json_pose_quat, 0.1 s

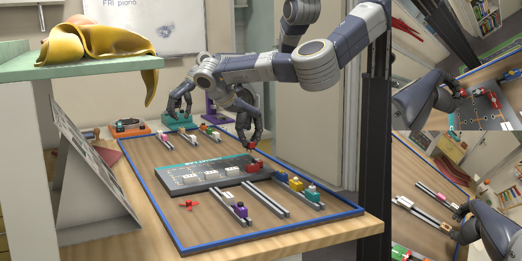R 457 -478 90, 0 -1 -100, 100 -1 0, 25, tips 15 27 124, 23 67 125, 6 67 125, -10 40 66, -21 39 60. L 392 -1 94, -1 0 -100, 98 19 0, 13, tips 15 -32 124, 24 -60 125, 6 -60 125, -10 -42 56, -22 -41 51. Base. Camera 881 1039 424, -29 -92 -24, -95 32 -6
{"right": {"position": [0.457, -0.478, 0.090], "rotation": [0.004, 0.710, 0.704, -0.001], "gripper": 0.025, "thumb": [0.015, 0.027, 0.124], "index": [0.023, 0.067, 0.125], "middle": [0.006, 0.067, 0.125], "ring": [-0.010, 0.040, 0.066], "little": [-0.021, 0.039, 0.060]}, "left": {"position": [0.392, -0.001, 0.094], "rotation": [0.004, -0.636, -0.772, 0.000], "gripper": 0.013, "thumb": [0.015, -0.032, 0.124], "index": [0.024, -0.060, 0.125], "middle": [0.006, -0.060, 0.125], "ring": [-0.010, -0.042, 0.056], "little": [-0.022, -0.041, 0.051]}, "base": [0.000, 0.000, 0.000]}

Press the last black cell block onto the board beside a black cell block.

{"right": {"thumb": [0.016, 0.027, 0.124], "index": [0.023, 0.066, 0.125], "ring": [-0.010, 0.040, 0.065]}, "left": {"position": [0.388, -0.017, 0.094], "rotation": [0.004, -0.697, -0.717, -0.001], "gripper": 0.000, "thumb": [0.017, -0.052, 0.116], "index": [0.021, -0.048, 0.121], "middle": [0.005, -0.051, 0.121], "ring": [-0.011, -0.042, 0.056], "little": [-0.021, -0.041, 0.052]}}
